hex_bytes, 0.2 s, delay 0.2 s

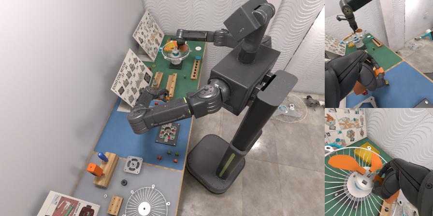R 46 950 1251, -12 99 -2, 21 4 98, 6, tips 15 26 90, 15 50 92, 5 38 55, -8 36 49, -18 34 44. L -53 959 737, 38 92 -9, -34 5 -94, 6, tips 15 -26 90, 15 -50 91, 5 -38 52, -9 -36 47, -18 -35 42. Base. Camera 1127, -8 82 57, 100 9 0

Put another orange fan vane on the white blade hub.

7FB801830800800800FFF800800800800800800800800800800800800800800800800800800800800800FFF800800800800800800800800800800800800800800800800800800
